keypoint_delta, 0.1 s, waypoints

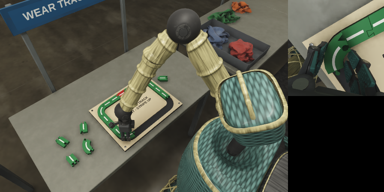R -97 1038 561, 0 100 0, 5 0 100, 51. Base. Camera 1090, 0 78 63, 100 0 0

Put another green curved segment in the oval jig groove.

R500511500501500508499500492 B500500499
